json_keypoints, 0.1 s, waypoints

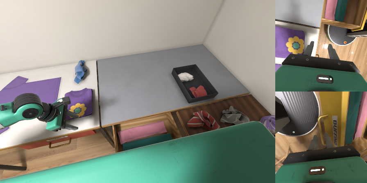R 68 -122 737, 42 0 -91, 91 2 42, 27. L 399 237 954, 2 -34 -94, -100 -3 -1, 51. Base. Head -12 54. Camera 124 -14 1507, 57 -12 -81, -21 -98 0
{"right": {"points": [17.3, -121.7, 845.5, 46.5, -122.5, 726.7, 89.0, -121.5, 746.5]}, "left": {"points": [396.5, 277.2, 1066.7, 364.0, 235.5, 953.4, 434.6, 237.6, 954.4]}, "base": [0.0, 0.0, 0.000], "head": [-0.211, 0.942]}

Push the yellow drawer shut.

{"right": {"points": [18.3, -123.2, 845.5, 46.7, -123.9, 726.6, 89.4, -122.9, 746.0]}, "left": {"points": [397.4, 276.2, 1066.8, 364.5, 234.2, 953.6, 435.1, 236.5, 954.3]}, "base": [-0.3, -0.1, 0.000], "head": [-0.215, 0.941]}
